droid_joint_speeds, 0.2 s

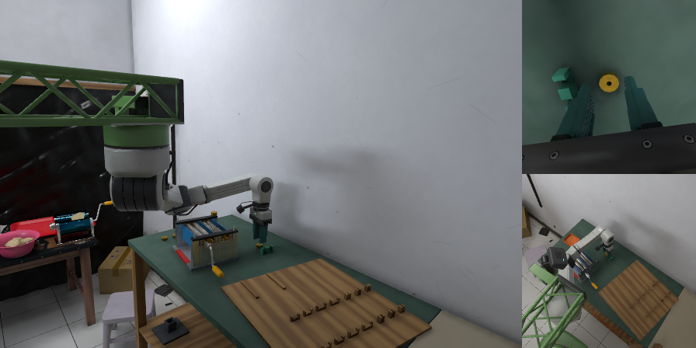R joints -51 66 72 74 -62 -99 -3, 880 116 45, 0 0 -100, 24 97 0, 38. Torso joints 353. Base. Camera -2 -701 569, 72 67 -21, 69 -73 4

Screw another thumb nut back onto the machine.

[0.00, -0.04, 0.11, -0.07, 0.00, 0.14, 0.02, 0.60, -0.001, 0.000, 0.000, 0.00]
